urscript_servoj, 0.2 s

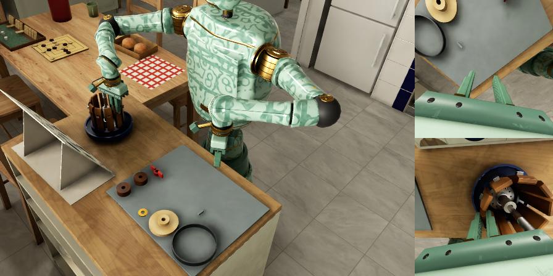R joints 87 46 -85 108 119 -110 83, 450 -204 135, 0 0 -100, 25 -97 0, 11. L joints 109 68 -105 124 -119 103 -31, 382 300 178, 1 -1 -100, -81 -59 0, 40. Torso joints 377. Base. Camera 1035 870 1033, -54 -52 -66, -71 70 4
servoj([1.5138, 0.8021, -1.4913, 1.8886, 2.0804, -1.9134, 1.4502]) # right
rq_move(230) # right
servoj([1.9096, 1.1919, -1.8244, 2.1678, -2.0711, 1.7953, -0.5421]) # left
rq_move(163) # left
set_torso([0.377])
set_base([0.000, 0.000, 0.0000])

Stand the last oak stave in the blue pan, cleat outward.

servoj([1.5108, 0.8037, -1.4917, 1.8903, 2.0773, -1.9111, 1.4493]) # right
rq_move(195) # right
